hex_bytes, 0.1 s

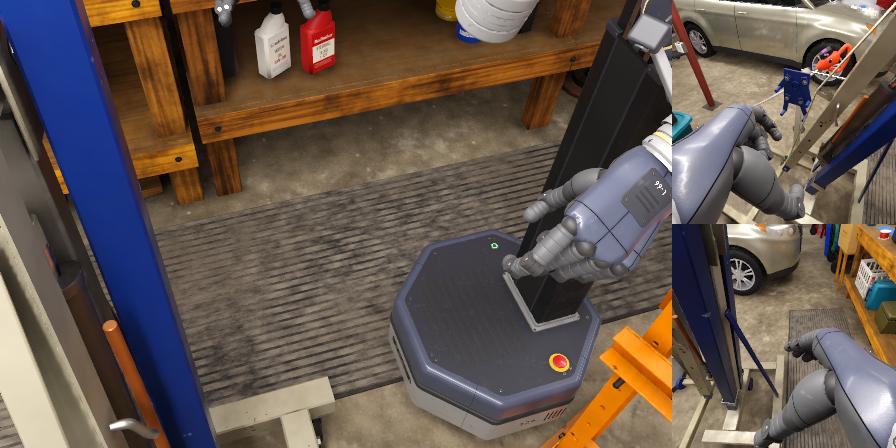R -97 506 780, 6 76 -64, -100 5 -4, 96, tips 15 -12 123, 21 106 124, 4 106 125, -13 107 122, -28 104 102. L 173 479 362, -56 80 23, 49 9 87, 39, tips 15 -9 118, 16 -81 114, 6 -44 75, -10 -40 66, -21 -39 59. Camera 1658, 0 78 62, 100 0 0

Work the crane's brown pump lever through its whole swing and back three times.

8008008008008008000008008008008008008008008008008008008008008008008527A78E38598237E0BE780E7BC7F880882E801800800800800800800800800800
